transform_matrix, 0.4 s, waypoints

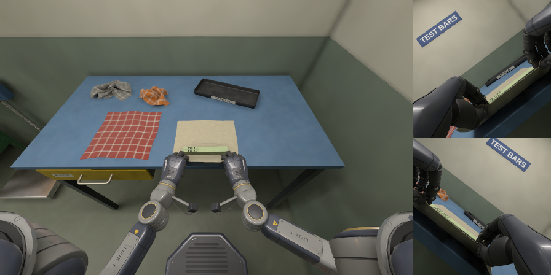R 420 -76 902, 68 14 -72, 70 15 70, 0, tips 16 47 121, 21 58 125, 5 55 123, -12 53 122, -28 55 109. L 421 86 904, 68 -15 -72, -70 15 -70, 0, tips 15 -45 122, 22 -55 126, 4 -54 124, -13 -50 121, -28 -52 110. Base. Head 0 52. Camera 106 -1 1464, 61 0 -79, 0 -100 0
right matrix: -0.203 0.703 0.681 0.420 0.979 0.147 0.140 -0.076 -0.002 0.696 -0.718 0.902; gripper: 0.000; thumb: 0.016 0.047 0.121; index: 0.021 0.058 0.125; middle: 0.005 0.055 0.123; ring: -0.012 0.053 0.122; little: -0.028 0.055 0.109
left matrix: -0.213 -0.699 0.682 0.421 -0.977 0.151 -0.150 0.086 0.002 -0.699 -0.715 0.904; gripper: 0.000; thumb: 0.015 -0.045 0.122; index: 0.022 -0.055 0.126; middle: 0.004 -0.054 0.124; ring: -0.013 -0.050 0.121; little: -0.028 -0.052 0.110
base: 0.000 0.000 0.000
head: 0.000 0.908

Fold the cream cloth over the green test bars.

right matrix: -0.204 0.752 0.627 0.430 0.979 0.159 0.128 -0.076 -0.003 0.640 -0.768 0.911; thumb: 0.017 0.057 0.116; index: 0.020 0.047 0.121; middle: 0.004 0.053 0.123
left matrix: -0.214 -0.752 0.624 0.429 -0.977 0.162 -0.139 0.088 0.003 -0.639 -0.769 0.912; thumb: 0.017 -0.059 0.116; index: 0.020 -0.044 0.121; middle: 0.005 -0.051 0.123
